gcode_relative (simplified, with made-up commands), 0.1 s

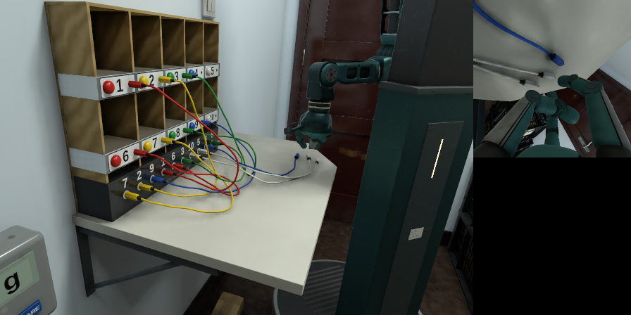R 129 154 43, 49 -25 -84, 74 -39 55, 30, tips 0 30 106, 17 10 152, -17 10 152. Base. Camera -676 713 353, 87 -34 -35, -35 -94 4

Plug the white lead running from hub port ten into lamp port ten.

G91 G1 X-0.6 Y0.4 Z-8.8 A0.0 B0.0 C0.0 S29.7
